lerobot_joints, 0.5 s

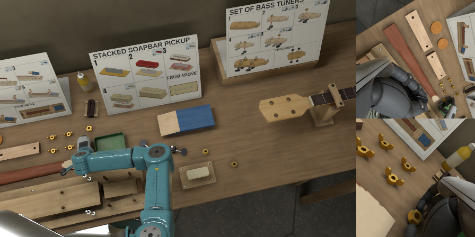R joints 64 16 -93 94 22 -76 87, 475 -10 -1, 0 0 -100, 100 4 0, 17, tips 17 24 106, 17 69 108, 6 43 75. L joints 93 86 -84 72 135 -93 93, 423 462 298, 24 -96 -12, 3 -12 99, 0, tips 16 -39 124, 24 -54 125, 6 -53 125. Torso joints 358. Base. Camera 52 -307 1273, 36 -7 -93, -21 -98 0
{"right_j1.pos": 64.0, "right_j2.pos": 16.0, "right_j3.pos": -93.1, "right_j4.pos": 94.1, "right_j5.pos": 21.6, "right_j6.pos": -76.3, "right_j7.pos": 86.9, "right_grip.pos": 18, "right_thumb_x.pos": 17.1, "right_thumb_y.pos": 24.5, "right_thumb_z.pos": 106.2, "right_index_x.pos": 17.1, "right_index_y.pos": 69.4, "right_index_z.pos": 107.8, "right_middle_x.pos": 6.2, "right_middle_y.pos": 43.5, "right_middle_z.pos": 74.6, "left_j1.pos": 92.9, "left_j2.pos": 85.9, "left_j3.pos": -83.9, "left_j4.pos": 72.1, "left_j5.pos": 134.7, "left_j6.pos": -92.6, "left_j7.pos": 92.8, "left_grip.pos": 0, "left_thumb_x.pos": 15.9, "left_thumb_y.pos": -38.5, "left_thumb_z.pos": 123.8, "left_index_x.pos": 23.8, "left_index_y.pos": -53.6, "left_index_z.pos": 125.0, "left_middle_x.pos": 6.5, "left_middle_y.pos": -53.4, "left_middle_z.pos": 125.4, "t1.pos": 357.7, "forward.pos": 0.0, "left.pos": 0.0, "turn_left.pos": 0.0}

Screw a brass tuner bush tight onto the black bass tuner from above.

{"right_j1.pos": 64.0, "right_j2.pos": 16.0, "right_j3.pos": -93.1, "right_j4.pos": 94.2, "right_j5.pos": 21.6, "right_j6.pos": -76.3, "right_j7.pos": 86.9, "right_grip.pos": 9, "right_thumb_x.pos": 18.1, "right_thumb_y.pos": 29.1, "right_thumb_z.pos": 106.3, "right_index_x.pos": 18.3, "right_index_y.pos": 61.4, "right_index_z.pos": 108.0, "right_middle_x.pos": 6.0, "right_middle_y.pos": 43.7, "right_middle_z.pos": 74.0, "left_j1.pos": 93.0, "left_j2.pos": 85.9, "left_j3.pos": -83.9, "left_j4.pos": 72.1, "left_j5.pos": 134.7, "left_j6.pos": -92.6, "left_j7.pos": 92.8, "left_grip.pos": 0, "left_thumb_x.pos": 17.8, "left_thumb_y.pos": -52.7, "left_thumb_z.pos": 118.7, "left_index_x.pos": 21.9, "left_index_y.pos": -46.8, "left_index_z.pos": 122.1, "left_middle_x.pos": 5.5, "left_middle_y.pos": -43.7, "left_middle_z.pos": 120.5, "t1.pos": 357.7, "forward.pos": -0.3, "left.pos": 0.2, "turn_left.pos": 0.0}
